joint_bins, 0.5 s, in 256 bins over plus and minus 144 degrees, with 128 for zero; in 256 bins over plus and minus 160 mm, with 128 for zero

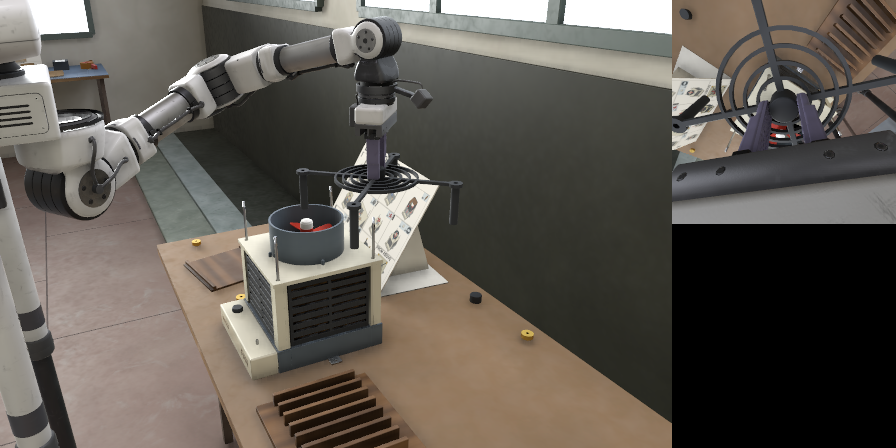R joints -37 106 75 93 73 103 -17, 736 -109 398, 0 0 -100, -69 -72 0, 30. Torso joints 690. Base. Camera 248 -990 725, 38 83 -40, 90 -43 -2

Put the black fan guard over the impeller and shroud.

111 128 124 140 124 128 133 45 128 128 128 128
